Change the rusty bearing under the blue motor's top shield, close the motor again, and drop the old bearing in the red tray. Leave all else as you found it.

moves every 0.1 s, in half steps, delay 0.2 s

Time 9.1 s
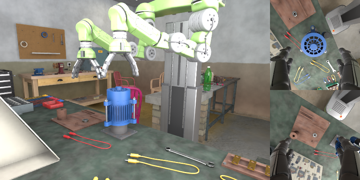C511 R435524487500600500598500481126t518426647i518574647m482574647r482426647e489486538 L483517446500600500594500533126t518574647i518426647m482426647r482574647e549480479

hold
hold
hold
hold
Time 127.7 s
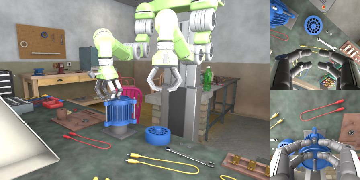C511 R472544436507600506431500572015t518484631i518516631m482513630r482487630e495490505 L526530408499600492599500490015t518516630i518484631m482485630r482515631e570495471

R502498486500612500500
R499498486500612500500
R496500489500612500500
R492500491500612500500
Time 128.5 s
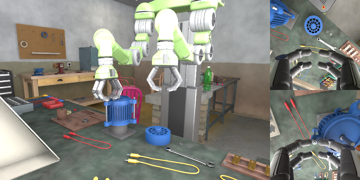C511 R471544430505600493580500561015t519485631i518515630m482515630r482485631e495499505 L526530408499600492599500490015t518516630i518484631m482485630r482515631e570495471

R485498502500612500500
R486498507500612500500
R486498509500612500500
R487498512500612500500
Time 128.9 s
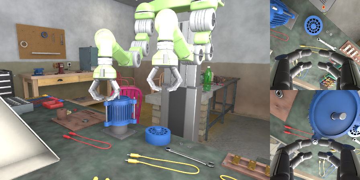C511 R468544429498600492598500481015t519485631i518515630m482515630r482485631e495501504 L526530408499600492599500490015t518516630i518484631m482485630r482515631e570495471

R490498515500612500500
R493498518500612500500
R497498519499610502500
R500498518499606502500
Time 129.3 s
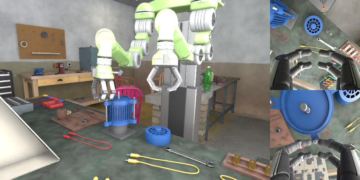C511 R465544431493600496551500414015t519485631i518515630m482515631r482485631e495502504 L526530408499600492599500490015t518516630i518484631m482485630r482515631e570495471

R502500515500586500500
R501498511500560500500
R501498508500530500500
R502498504500510500500
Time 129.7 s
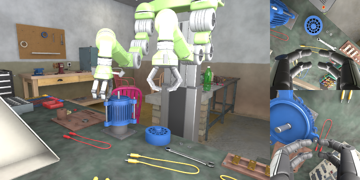C511 R464544434491600502478500402015t519485631i518515630m482515631r482485631e495502503 L526530408499600492599500490015t518516630i518484631m482485630r482515631e570495471

hold
R500498503
Rt500503500i500497500m500497500r500503500
Rt500506500i500495500m500495500r500505500
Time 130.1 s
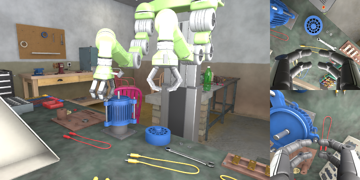C511 R464544435492600503464500407015t519485631i518515630m482515631r482485631e495502503 L526530408499600492599500490015t518516630i518484631m482485630r482515631e570495471

R500498503500498500500r500505500
Rt500504500i500495500m500495500r500505500
R502498504500498500500t500499499i500501500m500495500r500505500
R500500503500496500500m500495500r500505500
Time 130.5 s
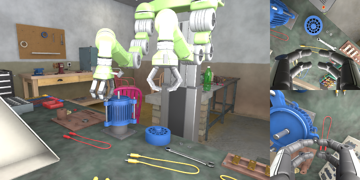C511 R464544435492600503465500406008t519489631i518513631m482510631r482489631e495502503 L526530408499600492599500490015t518516630i518484631m482485630r482515631e570495471

R500500503500494500500t500500499i500498499m500499500r500501500
R500498500500478500500t500504498i500493497m500496497r500504497
R500498497500458500500
R501498493500426500500i500493497
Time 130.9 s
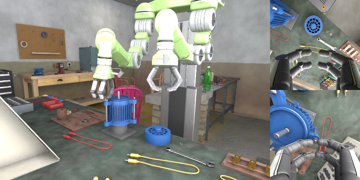C511 R464544434491600503469500405008t519489630i518513631m482507631r482493631e495502503 L526530408499600492599500490015t518516630i518484631m482485630r482515631e570495471

R504500490500400500500t500504498i500492497m500496498r500504498
R506500490500386500500t500505497i500491496m500495497r500505497
R509500489500384500500m500494497r500506497
R512500492500384500500i500489494m500494496r500506496
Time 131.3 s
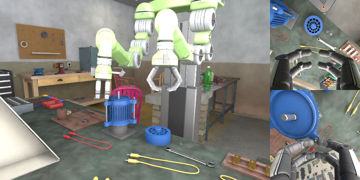C511 R464544432491600498529500404007t519490630i518512631m482506629r482494630e495502503 L526530408499600492599500490015t518516630i518484631m482485630r482515631e570495471

R515500495500384500500t500506496m500493496r500507496
R517500499500384500500t500507495i500488493m500492495r500508495
R517500502500384500500
R518500507500384500500t500508495i500487492m500491494r500509494
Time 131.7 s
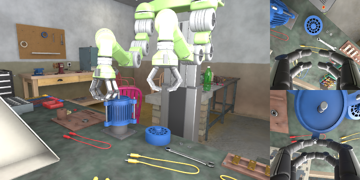C511 R467544429496600492592500461007t519490631i518512631m482506629r482494629e495501504 L526530408499600492599500490015t518516630i518484631m482485630r482515631e570495471

R518500510500384500500
R515500513501386498500t499510494i500485491m500489493r500511493
R515500516501386498500
R513500519500384500500
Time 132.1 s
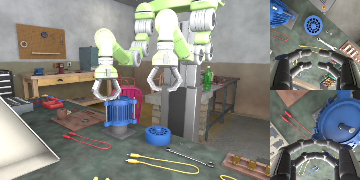C511 R471544429503600492589501545007t519489631i518512631m482506629r482494629e495500505 L526530408499600492599500490015t518516630i518484631m482485630r482515631e570495471

R509500521498384499500
R506500521501386498500
R503500524501386498500
R499500523500384500500
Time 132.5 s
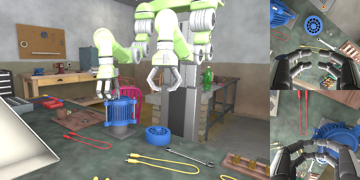C511 R473544432508600498524500597006t518489631i518512631m482506629r482494629e495496505 L526530408499600492599500490015t518516630i518484631m482485630r482515631e570495471

R496500523500384500500
R493500520500386500500
R490500518501386498500
R487500515500386500500
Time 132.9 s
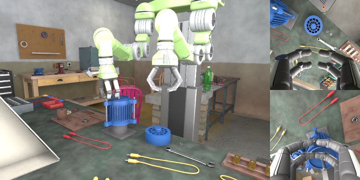C511 R472544435507600505441500581006t518489631i518511631m482506629r482494629e495491505 L526530408499600492599500490015t518516630i518484631m482485630r482515631e570495471

R485500514500390500500
R488500511502412501500
R491500508502438501500
R495500509500468500500
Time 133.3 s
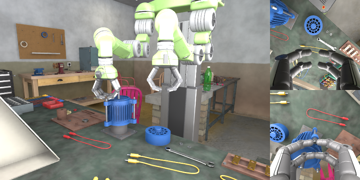C511 R469544437501600508401500511006t518489631i518512631m482506629r482494629e495486505 L526530408499600492599500490015t518516630i518484631m482485630r482515631e570495471

R498500509500490500500
L499498504
hold
Rt501510493i499486492
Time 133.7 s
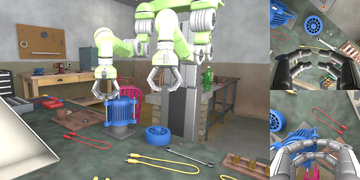C511 R468544437499600509400500490006t518489631i518512631m482506629r482494629e495485505 L526530408499600492599500490015t518516630i518484631m482485630r482515631e570495471

Rt501509494i499488493m500491495r500509495
R500498503t501508495i499490495m500493496r500508496
R500494503t500507496i499490495m500494497r500507497
Ri499491495r500506497
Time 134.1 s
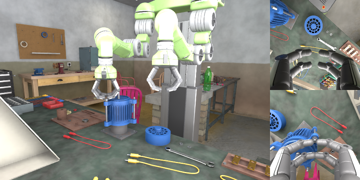C511 R468544438499600509400500491006t519489631i518512631m482506629r482494629e495485505 L526530408499600492599500490015t518516630i518484631m482485630r482515631e570495471

R499494502t500506496i499491495m500495497r500505497
R500494503i499492495
R500494503i499492495
Ri499492495r500504497
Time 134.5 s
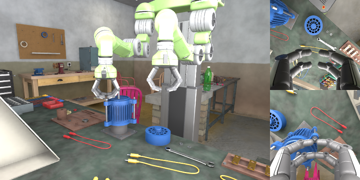C511 R468543438499600509400500491006t519490631i518512632m482506629r482494630e495484505 L526530408499600492599500490015t518516630i518484631m482485630r482515631e570495471

Rt500505497i499492496m500496498
Ri499492496
Ri499492496
Ri499493496r500504498
Ri499493496
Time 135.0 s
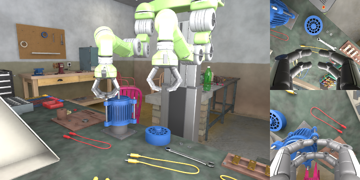C511 R468543438499600509400500491006t519490631i518512632m482506629r482494629e495484505 L526530408499600492599500490015t518516630i518484631m482485630r482515631e570495471

Ri499493496
Ri499493496
R500496503
R500494503
R500490503
R500482503
R499464504500508500500 L492498506
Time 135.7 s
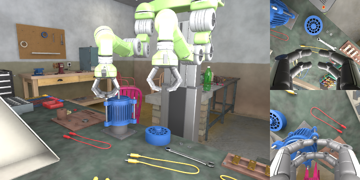C511 R468542438499600509400500491006t519490631i518512632m482506629r482494629e495484505 L526530408499600492599500490015t518516630i518484631m482485630r482515631e570495471

R498448511500518500500 L481498510
R488454545500522500500 L457498519
R476472582500524500500 L433500529
R467488602501526498500 L413498536
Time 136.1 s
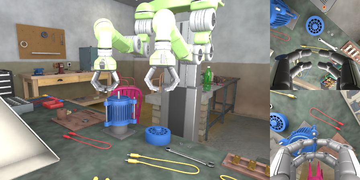C511 R468534439500600508400500499006t519490631i518512632m482506629r482494629e495480505 L523530409499600492599500490015t518516630i518484631m482485630r482515631e569495471

R466496606501524498500 L402496539
R469500606501524498500 L396498540
R470502604503524500500 L395498539
R469506603503524500500e506518563 L396498537
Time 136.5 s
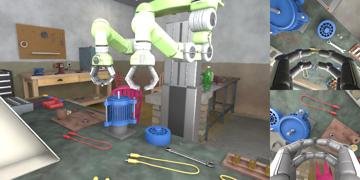C511 R461531460501600507402500517006t519490631i518512632m482506629r482494629e495483521 L504530416499600492599500490015t518516630i518484631m482485630r482515631e561492470

R470514601503524500500e507532559 L398498535
R471530597503526500500e508540555 L399502537
R474546588503528500500 L402510537499500502500
R478568577503528500500 L432542526
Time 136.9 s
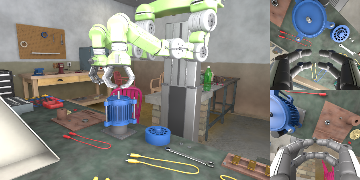C511 R454533482503600507406500535006t519490631i518512632m482506629r482494629e497488536 L481530424500600492599499490015t518516630i518484631m482485630r482515631e546488469

R484582561503526500500i499492495 L467566514
R490594545503522500500 L492566503
R495598530500520500500 L503550500
R498600517499520502500 L506530500
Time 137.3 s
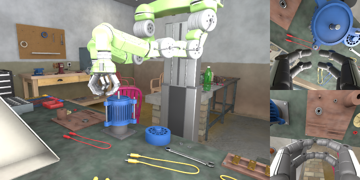C511 R450549497505600507415500553006t519490631i518512632m482506629r482494629e500498546 L468540429500600491600499490015t518516630i518484631m482485630r482515631e536487469

R501600511500518503500 L503514500
R502594507
R502582501499504502500
R501562498
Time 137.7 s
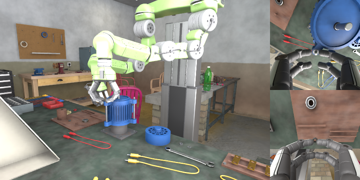C511 R449571500506600507423500564006t519490631i518512632m482506629r482494629e501511549 L468546429499600491599500490015t518516630i518484631m482485630r482515631e536491470

R503542500
R502522501 Lt501500501
R503510500
hold
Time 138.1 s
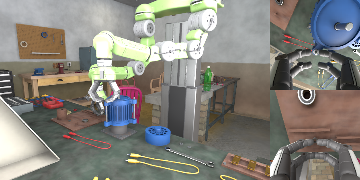C511 R449584500506600507424500565006t519490631i518512632m482506629r482494629e501516549 L468546429499600491599500490015t518516630i518484631m482485630r482515631e537491470

hold
hold
R502498501
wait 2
R503498500
hold
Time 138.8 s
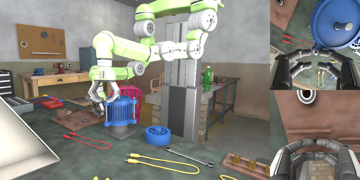C511 R449584500505600506424500565006t519490631i518512632m482506629r482494629e502517549 L468546428499600491599500490015t519515630i518484631m482485630r482515631e537491470

Lt499501501
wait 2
Rt500502499i500496498m500498499r500502499 Lt500496500i500505500m500505500r500495500
Rt500499500i500499500m500499500r500501500 L504500501
Ri500501500m500501500r500499500 Lt500496500i500505500m500505500r500495500
Rt500498500i500502500m500502500r500498500 Lt500502500i500501500m500505500r500495500
Rt500497500i500504500m500504500r500496500 Lm500505500r500495500
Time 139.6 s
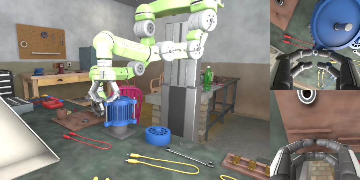C511 R449584500505600506424500565007t519489631i518512632m482506630r482493630e502517549 L468546429499600491599500490010t518513630i518487631m482488631r482512631e537491470

Rt500496499m500507500r500493500 Lm500505500r500495500
Rt500497500 Lt500499500i500501499m500500499r500499499
R503498500i500501499m500505501 Lt500497499i500504498m500502498r500497498
Ri500500499r500498501 Lt500496499i500506498m500504497r500496497
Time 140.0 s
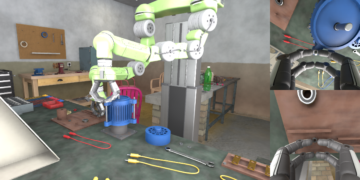C511 R449584500505600507424500565012t519486631i518515632m482510630r482490630e502517549 L468546429499600491600500490011t518515630i518488631m482493631r482507631e537491470

L503500500t500496499i500506498
Lr500496498
Lm500504498
Rt499500500i500501500m500501500r500499500
R500496500 L503500500
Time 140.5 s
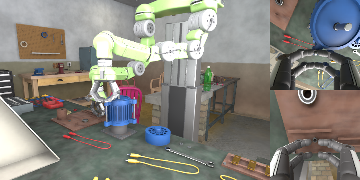C511 R449584500505600506424500565015t519485631i518515631m482515631r482485631e502517549 L468546429499600491599500490008t518513630i518489630m482494630r482506630e537491470

R500492500500502500500 L503496500
R503480500500508500500 L503492500
R504466501500512500500 L502486501
R503446500500510500500 L502480501
R502426501500506500500 L504472501
